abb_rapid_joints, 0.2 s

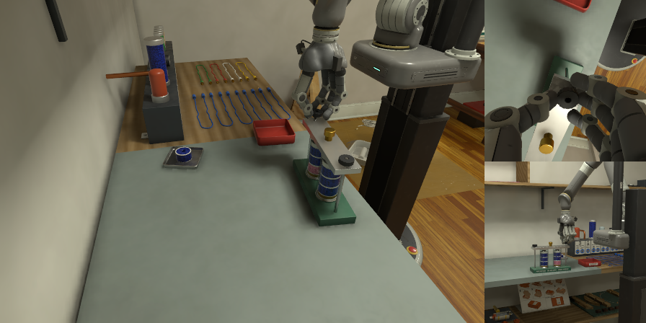R joints -20 15 11 127 -16 45 -167, 415 209 199, 0 0 -100, -98 -18 0, 26, tips 0 -22 175, 30 15 176, 0 27 180, -30 15 177. Torso joints 869. Base. Camera 781 907 548, -19 -81 -56, -97 23 -1
MoveAbsJ [-20.4,14.9,11.1,126.9,-16.4,44.8,-167.1], vmax, fine, tool0;
g_MoveTo 25.7;
Set_thumb [0.0,-21.6,175.3];
Set_index [30.3,15.3,176.0];
Set_middle [0.0,27.4,179.6];
Set_ring [-30.3,14.6,176.6];
Set_torso [868.7];
Set_base [0.0,0.0,0.0];

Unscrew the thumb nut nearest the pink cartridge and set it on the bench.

MoveAbsJ [-20.2,13.9,11.3,126.5,-16.4,46.5,-167.6], vmax, fine, tool0;
g_MoveTo 11.3;
Set_thumb [0.0,-19.6,174.8];
Set_index [30.3,18.9,177.0];
Set_middle [0.0,16.9,176.6];
Set_ring [-30.3,17.6,177.6];
